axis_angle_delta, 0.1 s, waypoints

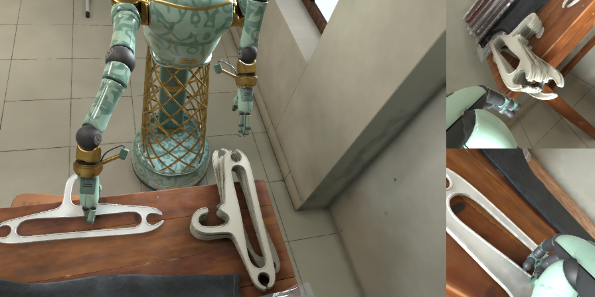R 583 -308 -2, 0 0 -100, 98 -22 0, 25, tips 13 13 91, 13 65 91, 5 37 62. L 377 113 63, 0 0 -100, -100 0 0, 81, tips 13 10 103, 18 -89 104, 3 -89 105. Camera 995 -214 847, -53 26 -80, 22 96 17

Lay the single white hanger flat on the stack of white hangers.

right position: 0.0 0.0 -0.3; rotation: 0.30 0.90 0.31 0.1; gripper: 2.0; thumb: 0.0 0.2 -0.1; index: 0.0 -0.4 0.0; middle: 0.0 0.0 0.1
left position: 0.1 0.0 0.0
